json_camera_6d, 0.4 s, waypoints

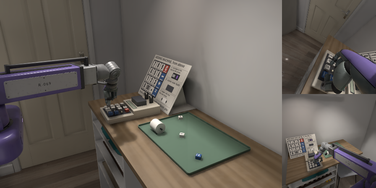R -177 62 1205, 0 97 22, -26 -22 94, 15, tips 17 24 104, 17 72 105, 7 36 87, -9 31 78, -18 32 70. Base. Camera 558, -4 -94 -34
{"arm": {"position": [-0.177, 0.062, 1.205], "rotation": [-0.967, 0.060, -0.248, -0.255, -0.215, 0.943], "gripper": 0.015, "thumb": [0.017, 0.024, 0.104], "index": [0.017, 0.072, 0.105], "middle": [0.007, 0.036, 0.087], "ring": [-0.009, 0.031, 0.078], "little": [-0.018, 0.032, 0.070]}, "base": [0.000, 0.000, 0.000]}

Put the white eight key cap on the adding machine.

{"arm": {"position": [-0.043, 0.083, 1.136], "rotation": [-0.998, 0.046, -0.030, -0.041, -0.269, 0.962], "gripper": 0.015, "thumb": [0.017, 0.024, 0.104], "index": [0.017, 0.072, 0.105], "middle": [0.007, 0.036, 0.086], "ring": [-0.008, 0.031, 0.077], "little": [-0.018, 0.032, 0.070]}, "base": [0.000, 0.000, 0.000]}
